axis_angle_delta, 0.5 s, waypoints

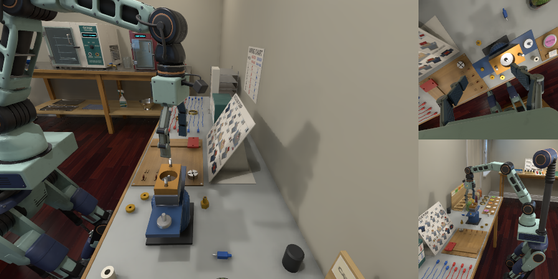R 565 -120 250, 0 0 -100, -27 -96 0, 115. Base. Camera 631 -600 514, 6 88 -47, 100 -5 3

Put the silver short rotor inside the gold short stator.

position: 2.9 11.7 -6.1; rotation: 0.01 0.00 -1.00 37.4; gripper: 7.5
base: 0.0 0.0 0.0
